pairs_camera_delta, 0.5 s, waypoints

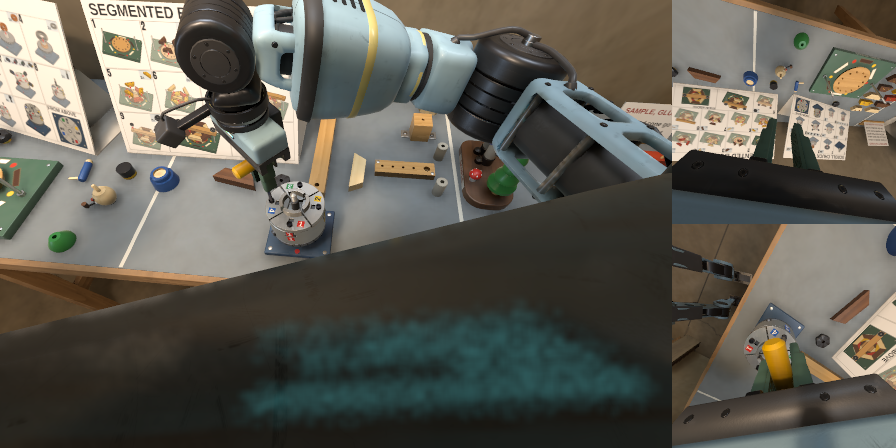R -114 -72 466, 0 50 87, -68 -64 37, 18. L -476 -98 318, -14 -8 99, -98 -14 -14, 21. Base. Head -15 60. Camera 542, 0 -50 -87

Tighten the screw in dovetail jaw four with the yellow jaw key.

R: position x=+0 y=-3 z=-6 rotation rx=-0.2 ry=-9.0 rz=-15.5 grip=-18 | L: position x=+0 y=+0 z=+1 | base forward=+0 left=+0 turn_left=+0.0
